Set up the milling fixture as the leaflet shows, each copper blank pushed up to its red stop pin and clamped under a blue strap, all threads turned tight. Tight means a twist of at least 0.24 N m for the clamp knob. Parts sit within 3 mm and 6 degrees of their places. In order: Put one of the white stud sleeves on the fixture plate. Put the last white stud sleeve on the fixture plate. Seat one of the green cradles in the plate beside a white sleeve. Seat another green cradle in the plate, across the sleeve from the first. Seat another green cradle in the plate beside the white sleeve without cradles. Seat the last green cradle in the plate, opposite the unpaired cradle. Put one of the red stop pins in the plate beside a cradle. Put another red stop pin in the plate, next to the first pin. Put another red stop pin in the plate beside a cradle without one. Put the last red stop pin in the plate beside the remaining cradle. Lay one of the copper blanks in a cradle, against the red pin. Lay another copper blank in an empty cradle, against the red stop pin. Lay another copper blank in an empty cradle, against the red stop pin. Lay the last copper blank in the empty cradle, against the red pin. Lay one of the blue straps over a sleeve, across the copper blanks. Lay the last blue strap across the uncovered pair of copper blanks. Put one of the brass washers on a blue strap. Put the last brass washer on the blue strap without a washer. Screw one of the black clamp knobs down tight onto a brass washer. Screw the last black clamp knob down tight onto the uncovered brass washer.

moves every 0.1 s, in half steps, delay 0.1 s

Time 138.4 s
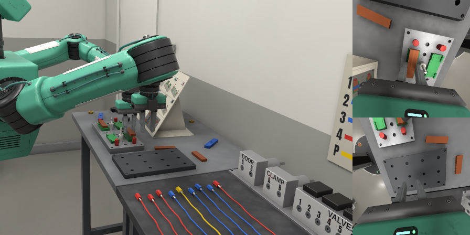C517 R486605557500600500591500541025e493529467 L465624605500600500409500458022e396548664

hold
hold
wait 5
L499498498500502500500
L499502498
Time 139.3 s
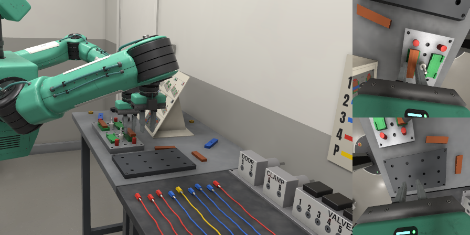C517 R486605557500600500591500541025e493529467 L465624605500600500409500458022e396548664

L499506498500502500500
L497508499
L497508499
L497506499
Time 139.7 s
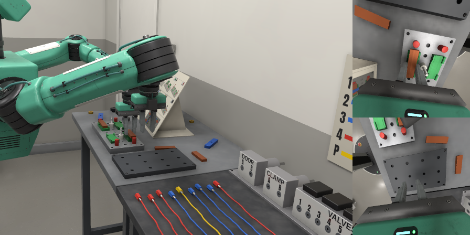C517 R486605557500600500591500541025e493529467 L465626604500600500409500460022e397550664

L497504497
L498502496
L498498496
hold
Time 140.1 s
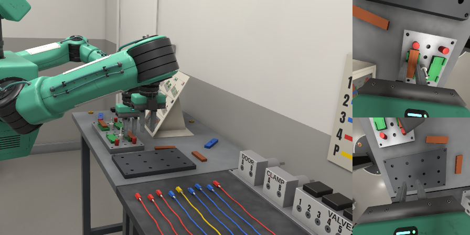C517 R486605557500600500591500541025e493529467 L465627604500600500409500459022e397550664

L497496499
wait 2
L498498501500500500510
L498498501500500500507
hold
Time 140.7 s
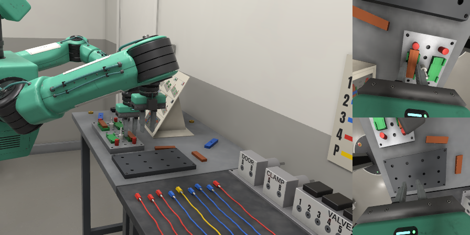C517 R486605557500600500591500541025e493529467 L466627604500600500409500459031e397550663

hold
hold
hold
L496498500
